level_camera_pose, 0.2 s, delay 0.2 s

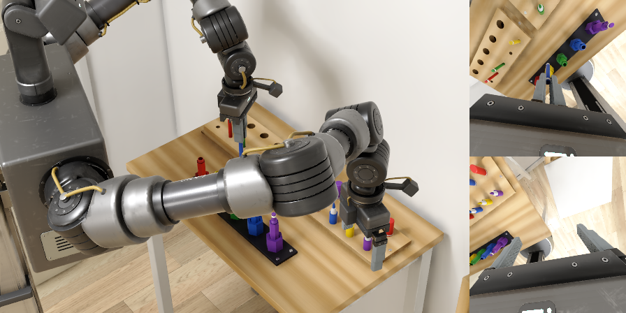R 195 1103 1062, 0 100 0, 35 0 -94, 110. L -38 1105 1420, 0 100 0, -38 0 -92, 9. Base. Camera 1316, -3 64 77, 100 5 0
R549776516500600500535500406110 L490776605500600500462500408009 B500500500

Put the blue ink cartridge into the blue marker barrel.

L496777582500600500462500408006
